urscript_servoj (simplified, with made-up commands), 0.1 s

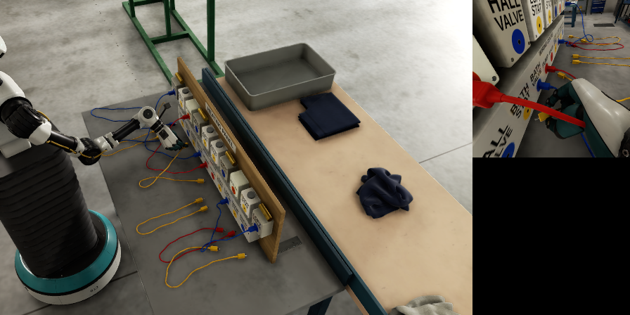R joints 31 1 73 -47 -82 121, 592 -379 68, 60 -22 -77, -34 -94 0, 0, tips 9 36 123, 24 56 125, 7 45 63, -10 43 56, -22 42 51. Torso joints 369. Base. Camera -224 -1583 1506, 48 50 -72, 75 -66 4
servoj([0.5411, 0.0211, 1.2711, -0.8286, -1.4255, 2.1202])
rq_move(255)
set_thumb([0.009, 0.036, 0.123])
set_index([0.024, 0.056, 0.125])
set_middle([0.007, 0.045, 0.063])
set_ring([-0.010, 0.043, 0.056])
set_little([-0.022, 0.042, 0.051])
set_torso([0.369])
set_base([0.000, 0.000, 0.0000])

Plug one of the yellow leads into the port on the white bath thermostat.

servoj([0.5019, 0.0144, 1.3435, -0.8317, -1.4497, 2.0969])
set_thumb([0.017, 0.055, 0.116])
set_index([0.020, 0.037, 0.116])
set_little([-0.021, 0.041, 0.052])
set_base([0.000, 0.000, -0.0002])
